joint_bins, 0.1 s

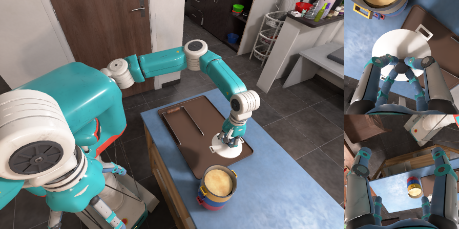R joints 116 44 -61 82 118 -115 -17, 404 -110 1263, 0 0 -100, 0 100 0, 126, tips 0 -73 123, 72 0 123, 0 72 123, -72 0 123. L joints 90 69 -83 83 -77 85 -101, 525 365 1007, 0 -1 -100, -68 -74 1, 20, tips 0 16 122, 17 0 122, 0 -18 122, -17 0 122. Torso joints 437. Base. Camera 586 -119 1632, -39 55 -74, 81 59 2

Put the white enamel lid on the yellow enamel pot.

127 128 128 129 128 129 128 255 128 128 128 128 128 128 128 128 128 128 128 128 134 116 125 121 130 129 137 11 128 128 128 128 128 128 128 128 128 128 128 128 129 128 128 128
